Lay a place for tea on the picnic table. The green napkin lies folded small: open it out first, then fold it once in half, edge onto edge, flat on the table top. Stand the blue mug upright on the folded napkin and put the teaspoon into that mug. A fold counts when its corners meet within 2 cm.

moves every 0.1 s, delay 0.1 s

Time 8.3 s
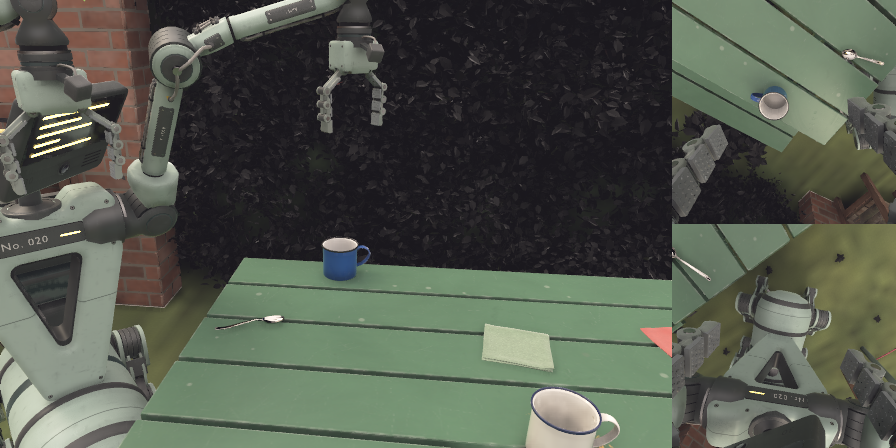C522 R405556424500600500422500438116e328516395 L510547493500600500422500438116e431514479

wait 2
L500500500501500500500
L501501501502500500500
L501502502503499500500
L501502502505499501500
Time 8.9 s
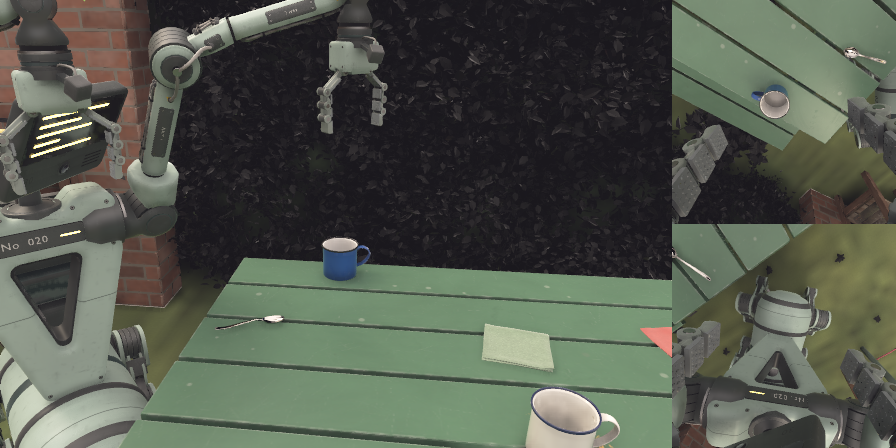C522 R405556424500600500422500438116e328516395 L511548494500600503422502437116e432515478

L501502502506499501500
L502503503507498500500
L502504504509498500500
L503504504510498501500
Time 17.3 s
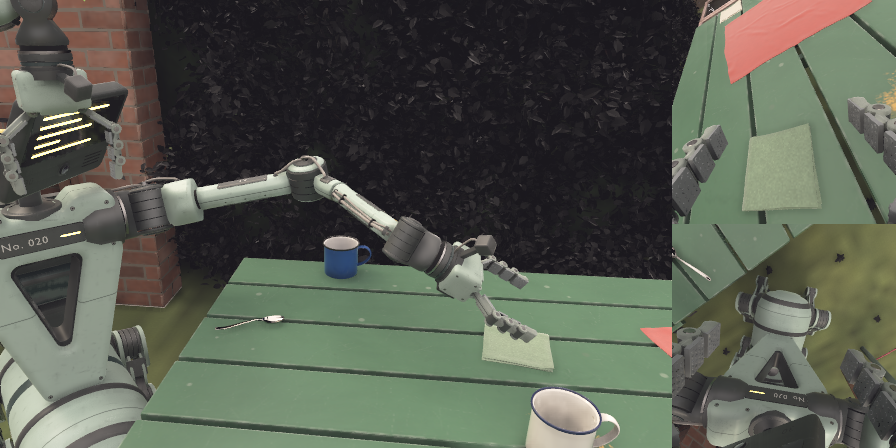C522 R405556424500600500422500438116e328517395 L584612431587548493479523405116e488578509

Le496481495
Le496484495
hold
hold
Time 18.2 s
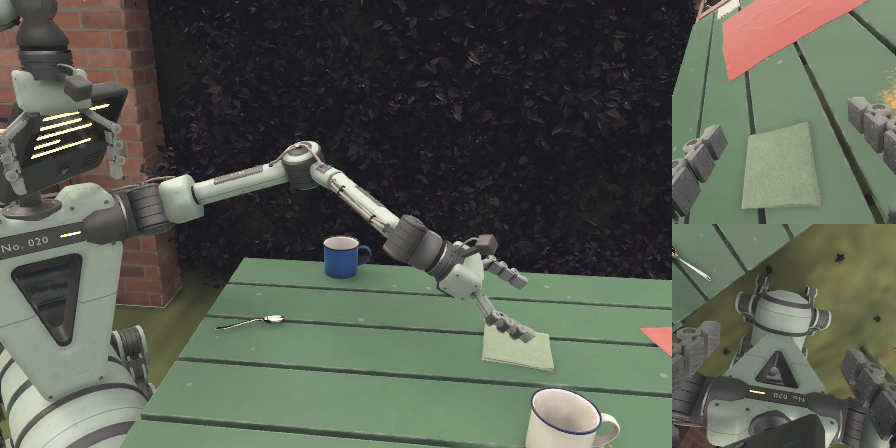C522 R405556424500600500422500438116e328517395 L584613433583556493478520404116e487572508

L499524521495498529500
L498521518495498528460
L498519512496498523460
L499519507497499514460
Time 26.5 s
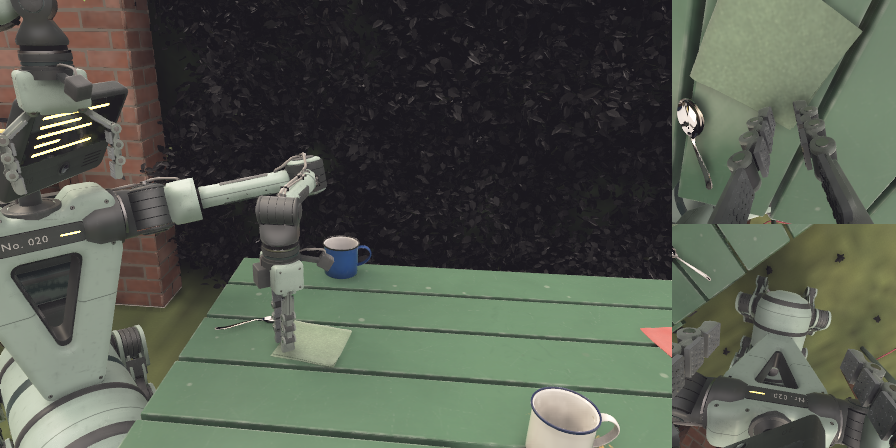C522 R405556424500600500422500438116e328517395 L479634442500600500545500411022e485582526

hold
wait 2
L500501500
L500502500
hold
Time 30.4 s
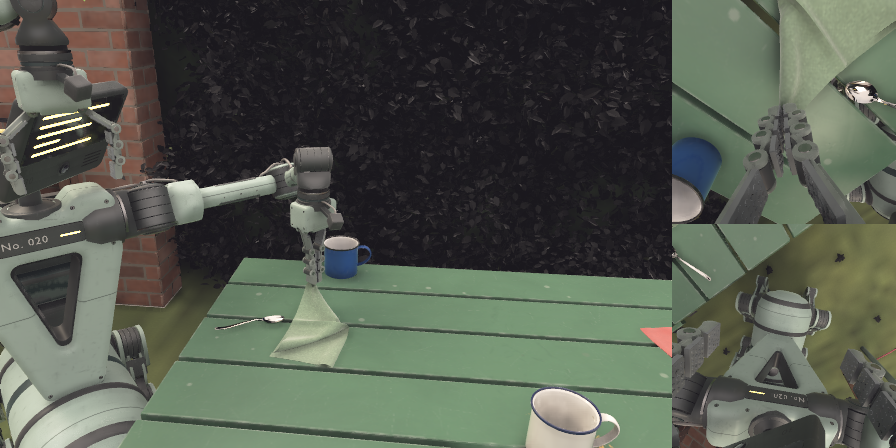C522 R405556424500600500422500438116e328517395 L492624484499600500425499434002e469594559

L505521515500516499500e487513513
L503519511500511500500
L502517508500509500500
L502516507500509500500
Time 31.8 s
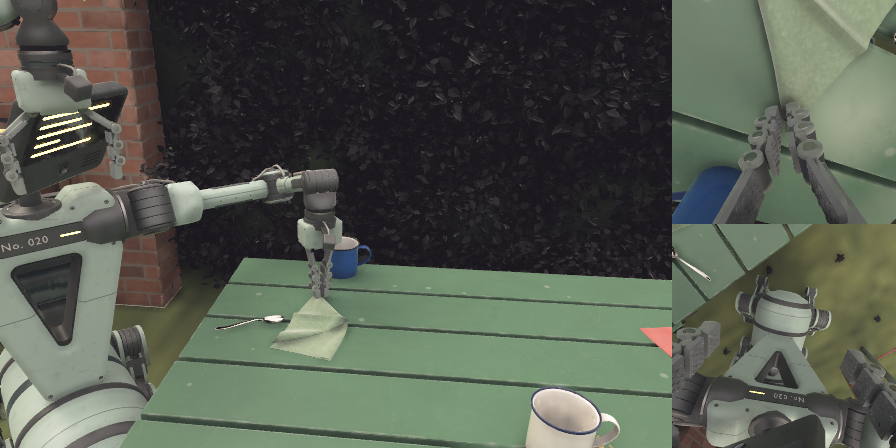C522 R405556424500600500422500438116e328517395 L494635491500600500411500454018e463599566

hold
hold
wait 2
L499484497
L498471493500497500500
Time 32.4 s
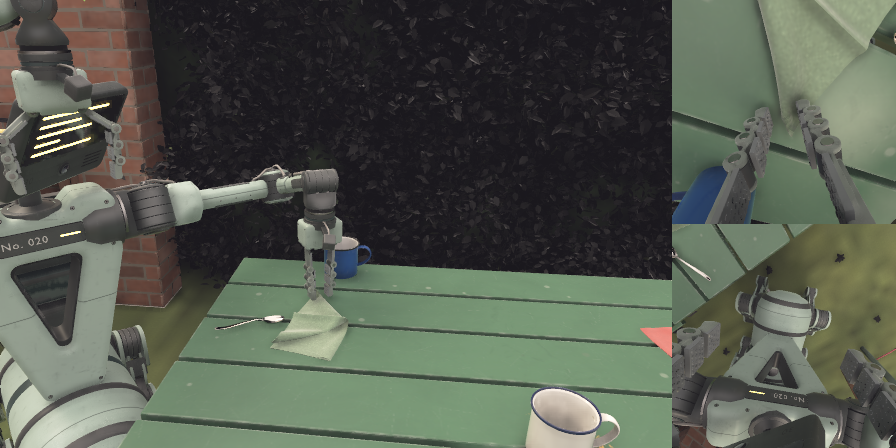C522 R405556424500600500422500438116e328517395 L494634491500600500411500454028e463599565

L495474485500485500500
L492486479501472500500
L490492474501465500500
L490494471500465500500
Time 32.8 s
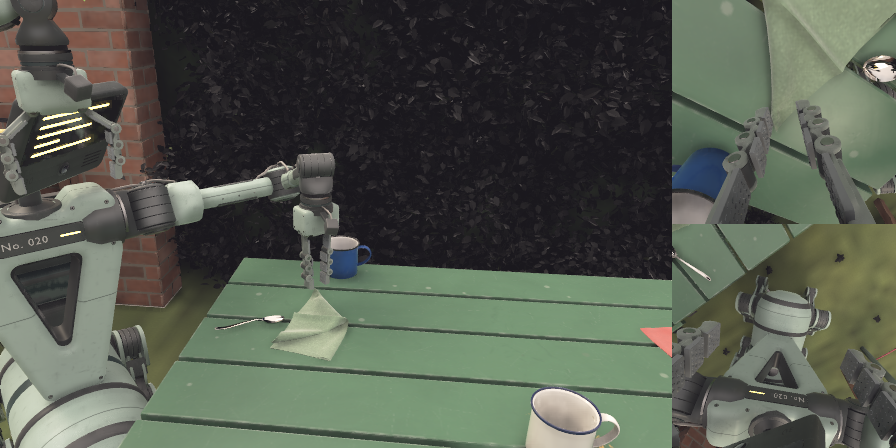C522 R405556424500600500422500438116e328517395 L491625483500600500428500431028e470594558

L490496470499465500500
L489497469499464500500
L488498467500465500500
L487500466500465500500e514484473
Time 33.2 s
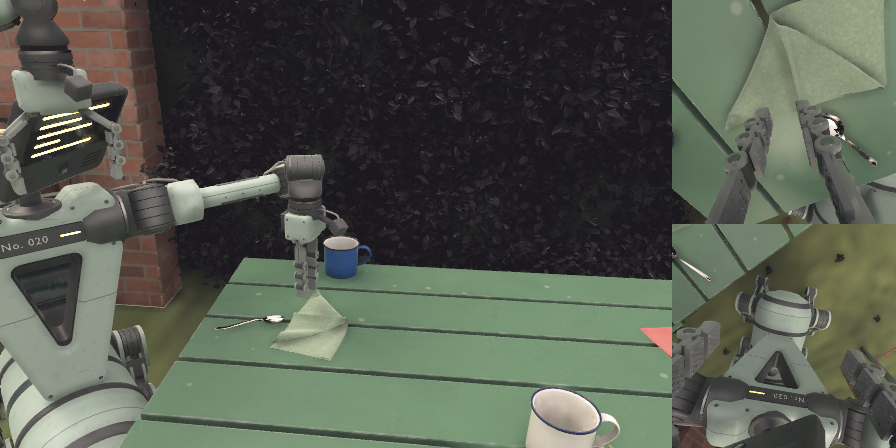C522 R405556424500600500422500438116e328517395 L487623471500600500467500405028e475590551

L487502465499466501500
L489502468499468500500
L491503475499475500500
L494502483499483500500
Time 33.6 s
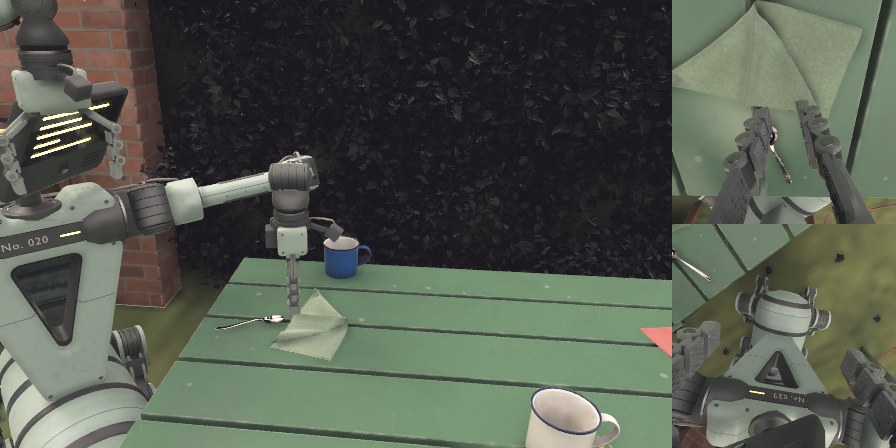C522 R405556424500600500422500438116e328517395 L482623457500600501517501402028e481584539

L497501492499491500500
L499500497
hold
L500500500500500500500
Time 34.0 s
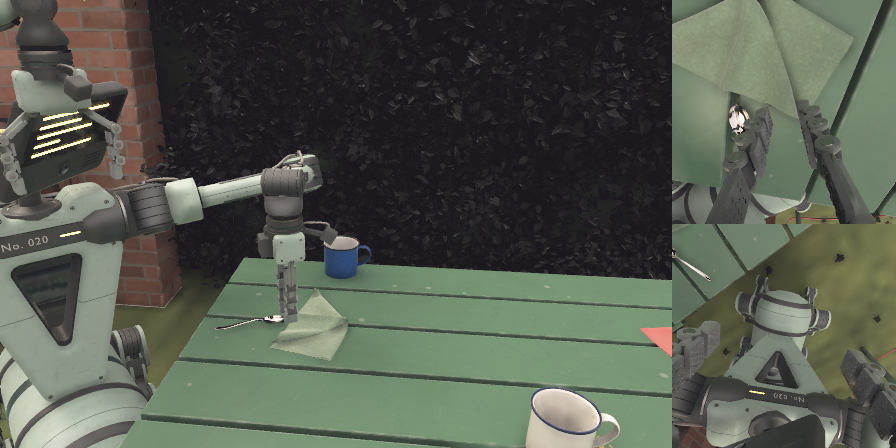C522 R405556424500600500422500438116e328517395 L480624452500600500533500406028e483582535

hold
L500502500
L496509496500498500500
L493517491500496500500
L495519493
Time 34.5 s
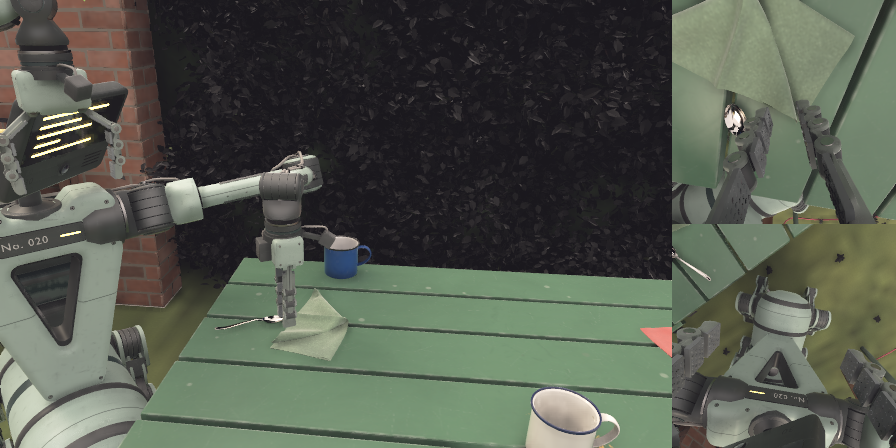C522 R405556424500600500422500438116e328517395 L479628450500600500536500407028e483583533

L498517497
L499516499
L499515500
L500509500
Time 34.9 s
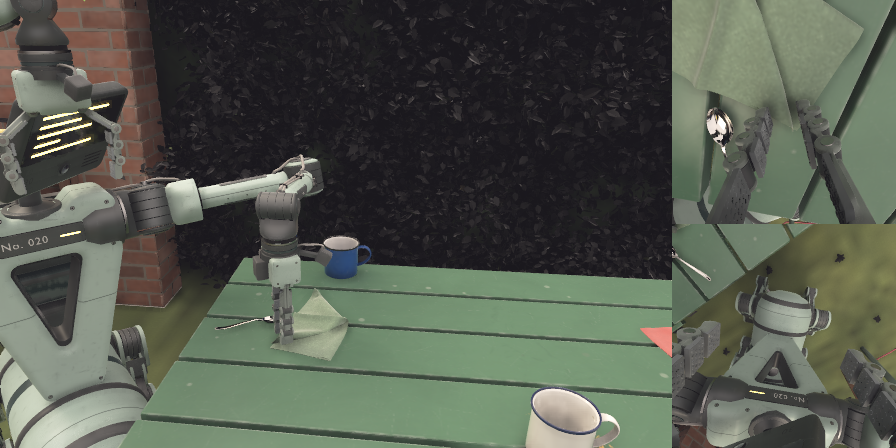C522 R405556424500600500422500438116e328517395 L478634449500600500537500407028e483584533

hold
hold
hold
L500501500500500500472
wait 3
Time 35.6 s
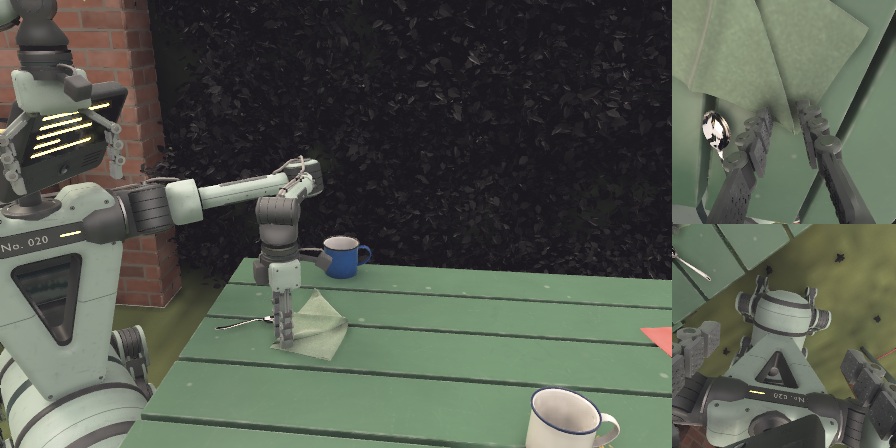C522 R405556424500600500422500438116e328517395 L478636449500600500537500407027e483585533

hold
hold
hold
hold
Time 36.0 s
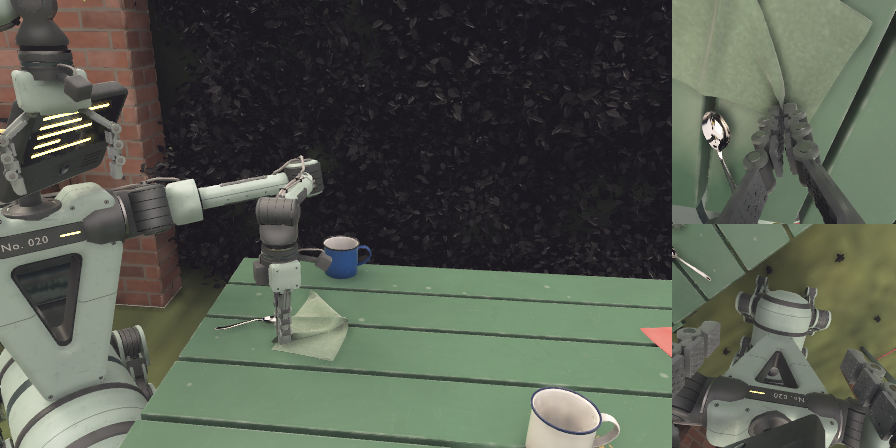C522 R405556424500600500422500438116e328517395 L478636449500600500537500407002e483585533

hold
hold
L505484506500509500500
L510467511500519500500
L514461514500525500500e496494509
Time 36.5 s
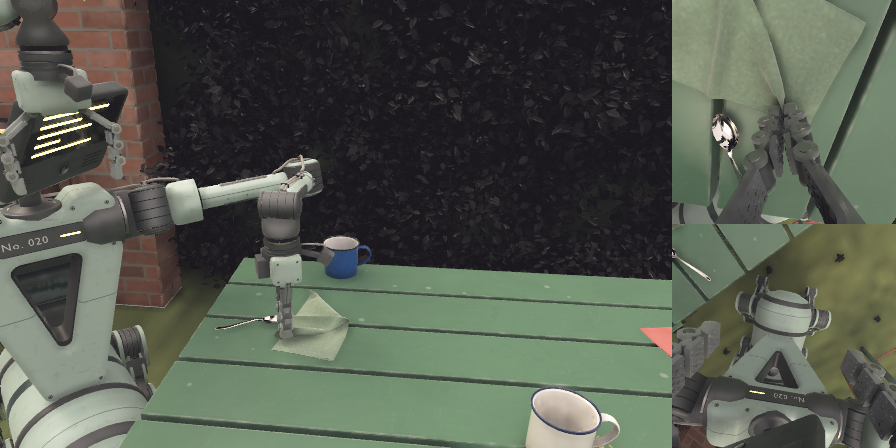C522 R405556424500600500422500438116e328517395 L480629451500600500523500403002e483584535

L518462516500528500500e496494507
L523464519501532500500e496495508
L527468520501535500500
L529475519501536500500
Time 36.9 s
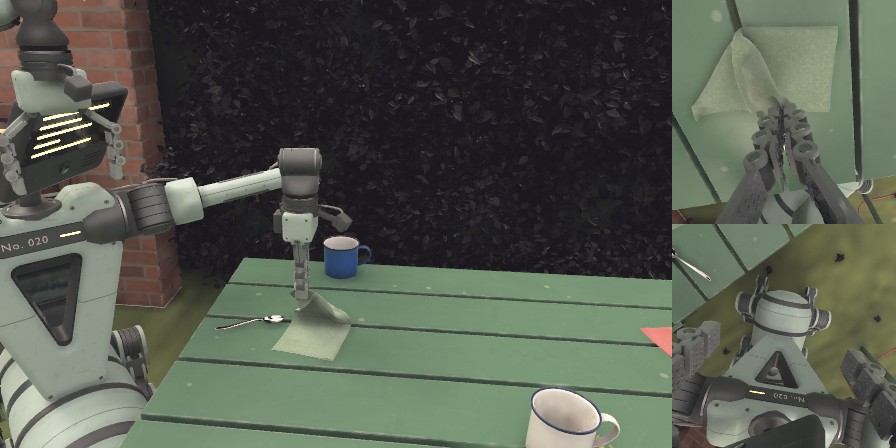C522 R405556424500600500422500438116e328517395 L488615458500600500483500402002e481582538

L530482518500537499500
L531487518500537499500
L533490518501538499500e498499504
L534494517501538499500e498496503
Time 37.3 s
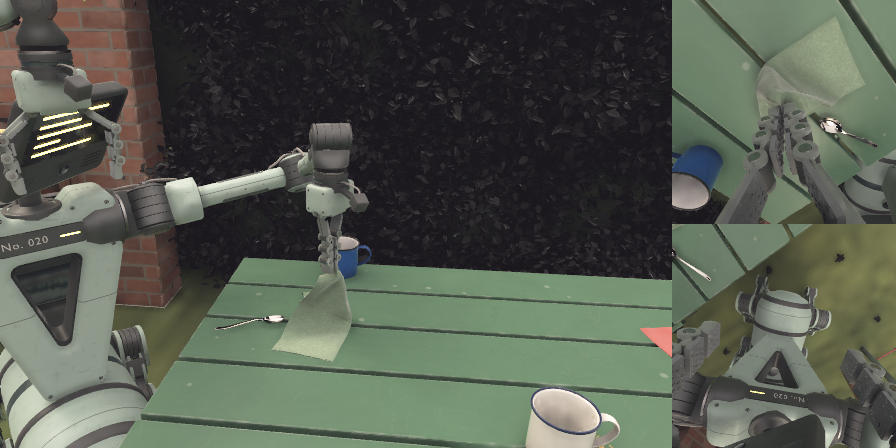C522 R405556424500600500422500438116e328517395 L503606468499600500428499431002e480582540

L534498516500538499500e498496503
L535504516500538499500e499499502
L535508516500538499500
L534512514500539499500
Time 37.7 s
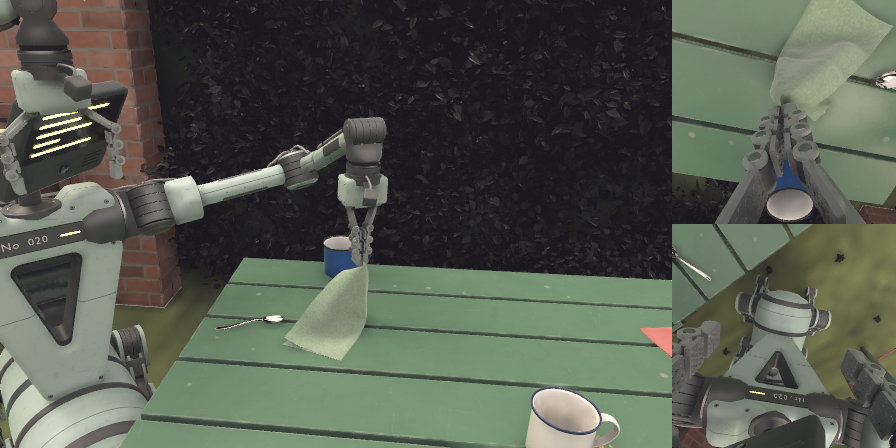C522 R405556424500600500422500438116e328516395 L518607475499600500402499481002e480582541

L533515512500538499500
L533521512500537498500
L533527511500535498500
L528528508500529499500
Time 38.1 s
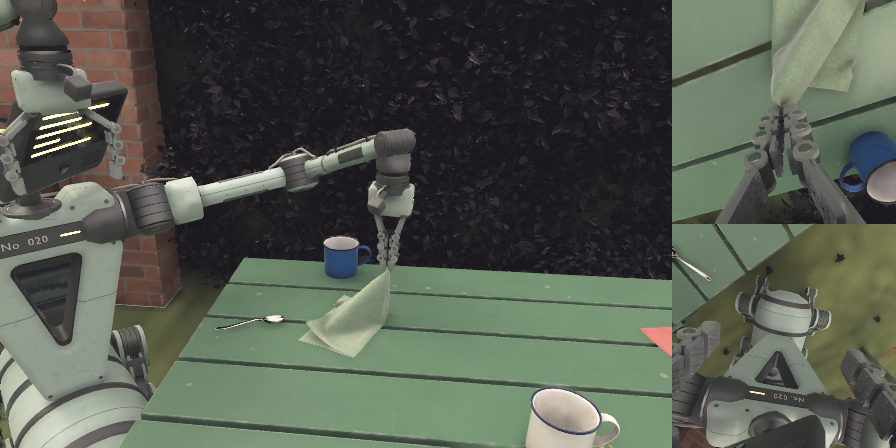C522 R405556424500600500422500438116e328516395 L533616480499600500407499536002e480584540

L521525504500523499500
L515522502500518499500
L512521502500514499500
L510520501500512499500
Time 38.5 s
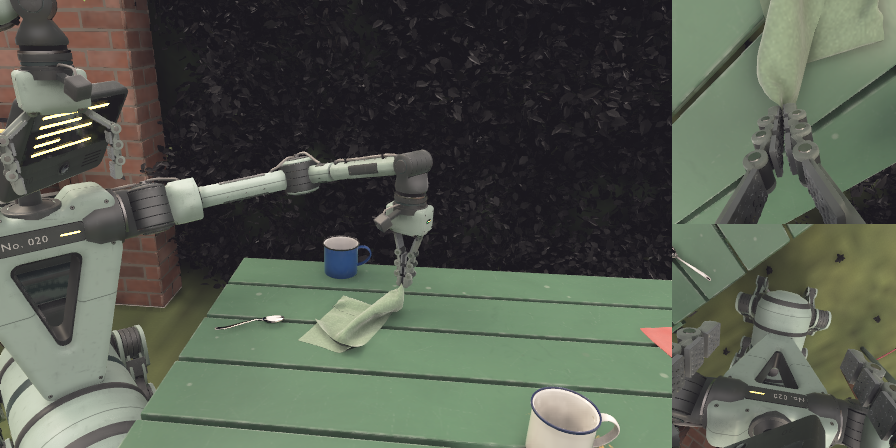C522 R405556424500600500422500438116e328516395 L539624481499600500420500559002e481585539

L509520501500512499500e500501500
L509519500500511499500e501499498
L508517500500510500500
L504510500500506500500
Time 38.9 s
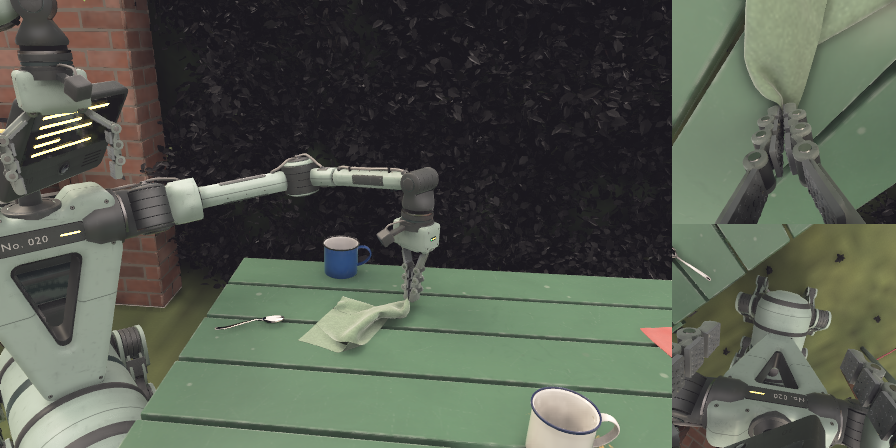C522 R405556424500600500422500438116e328517395 L544634482500600500432500574002e482585538

L501503500
hold
L500500500
R502502498500500500460
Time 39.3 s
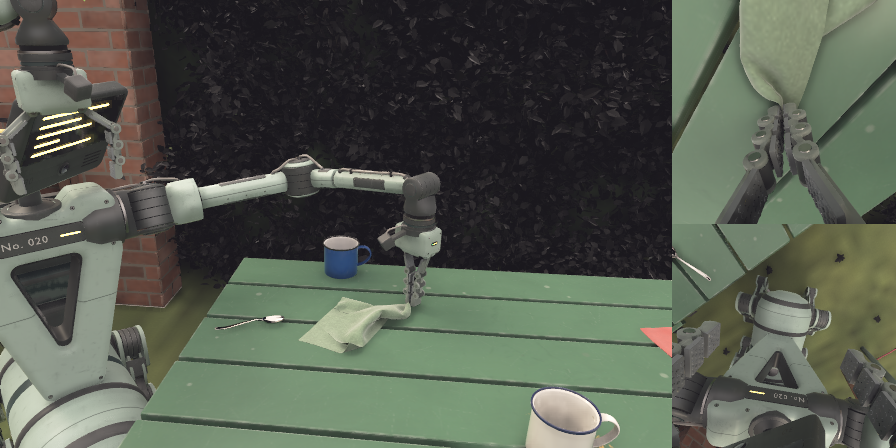C522 R405556424500600500422500438116e328517395 L544635482500600500434500575002e482586538

R512510491499498499460
R524521482499497497460
R534530475499496496500e517510487
R539534474498494495500e521512488
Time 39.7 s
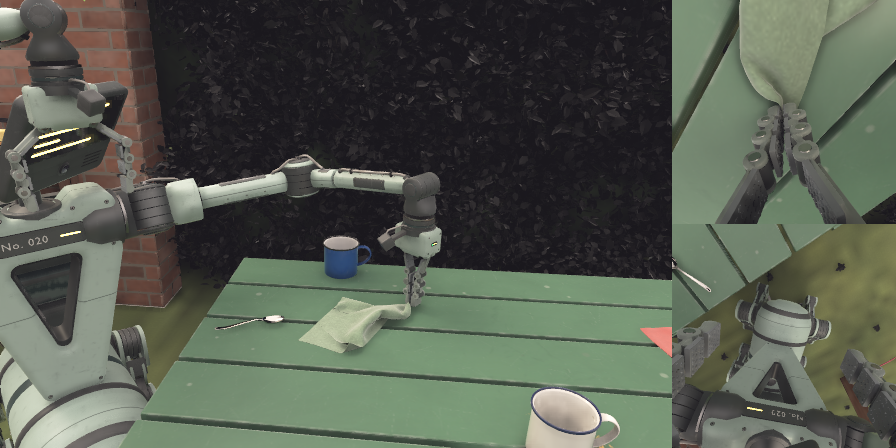C522 R412562419503600499424502435114e331519392 L544635482500600500433500575002e482586538

R543536482497492494460e524513490
R545539492496490492460e525512494
R545538507495487489460e523509498
R544537520494484487460e522507501
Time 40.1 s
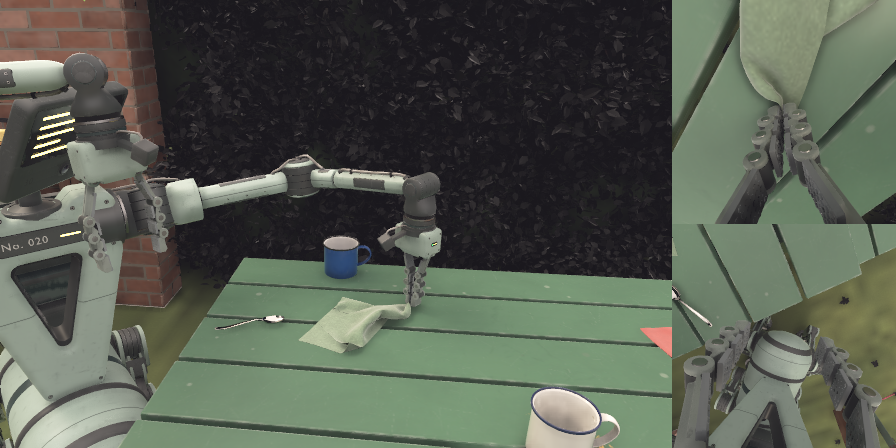C522 R431579413512599496434505425062e342524388 L544635482500600500433500575002e481586538

R543534528494484486467e523506505
R542533532494484486500e524506508
R541533533494484486500e525507511
R541533534495483486500e526508513
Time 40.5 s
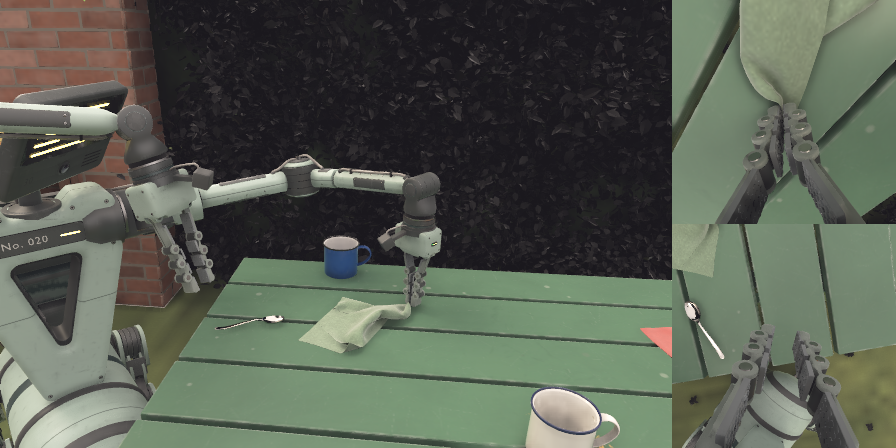C522 R452596426535593492458508410022e356528392 L544635482500600500433500575002e482586538

R541533534495483487500
R540533534495484487500
R540533534495484486500
R540533533495484486500e530512523
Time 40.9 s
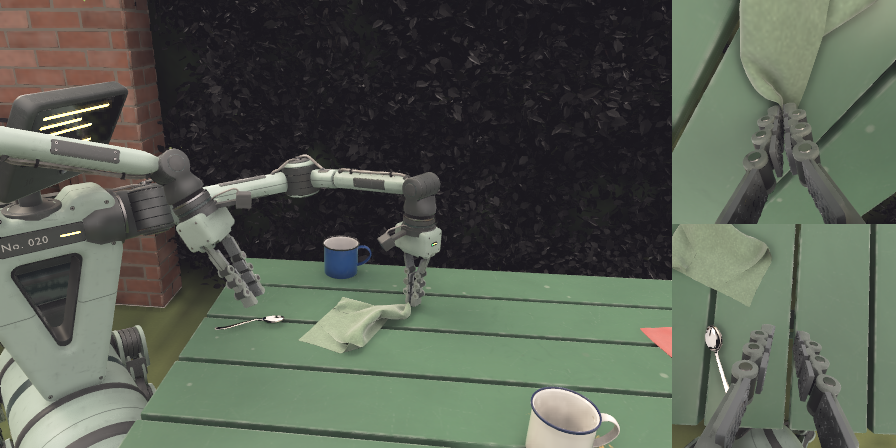C522 R470611441553585496483506402022e370533399 L544635482500600500433500575002e482586538

R538532532495484487500e529512525
R535531529495485488500
R527527519497490492500e523519513
R519524511499495496500e519524500
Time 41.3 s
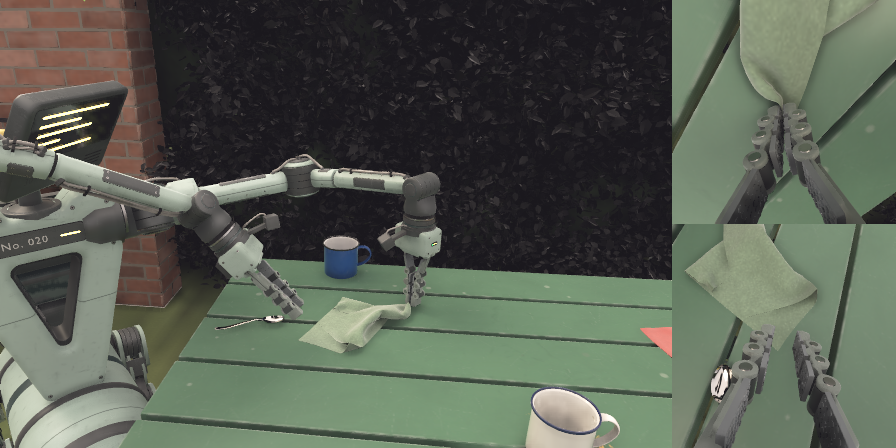C522 R484623452565576502503500400022e379538407 L544635482500600500433500575002e482585538

R514522504e517526494
R511521502e515526492
R507517501e511521493
R504511500e506515494
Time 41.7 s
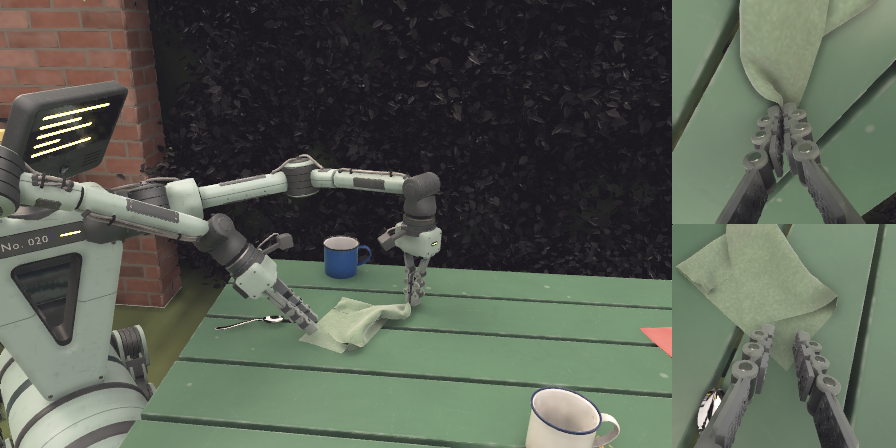C522 R490634454567575503505500400022e388551405 L544635482500600500433500575002e481585538

R502508499e504512495
R501506500e503510495
R500503500e502506497
hold
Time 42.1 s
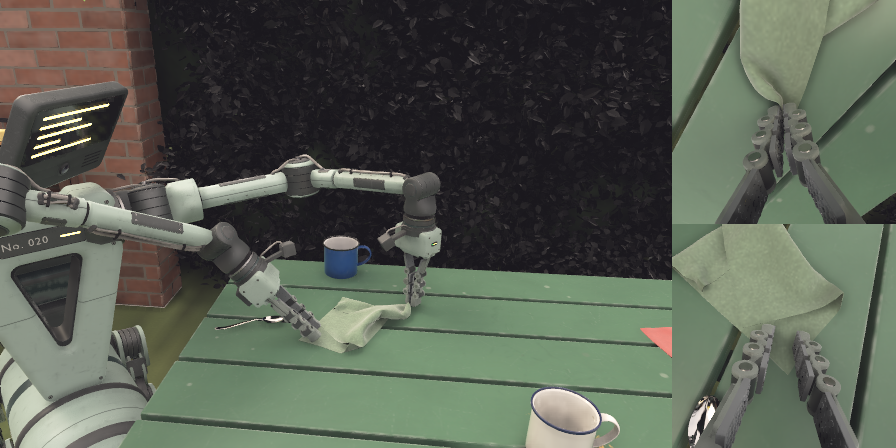C522 R490636454567574503505500400022e389555403 L544635482500600500433500575002e482586538

hold
hold
R499503499e501504496 L500499500
R498503498499498501500e500507492 L499498501500501500500
R497503496499496501500e498509487 L498496502
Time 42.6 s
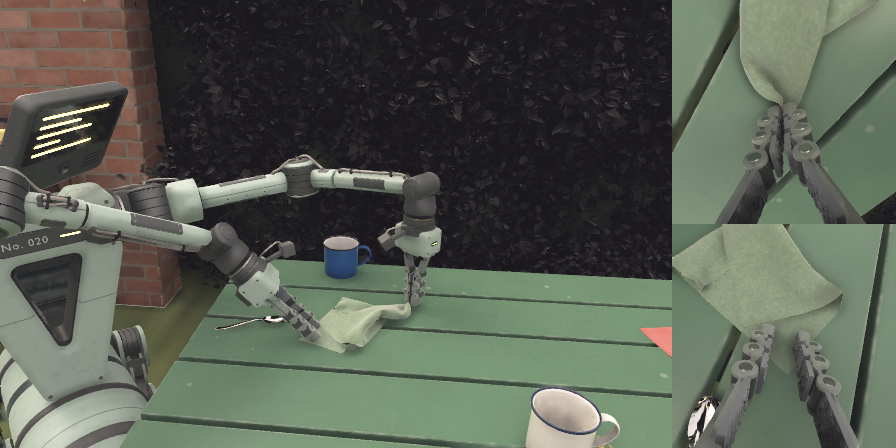C522 R490636454567574504505500400022e389557401 L544634482500600500434500575002e481585538

R496503494500494501500e496510483 L497495503500501500500
R495503492500493501500 L497495504500501500500
R495503491500491501500 L496496504500501500500
R494503490499490500500 L496497505500501500500
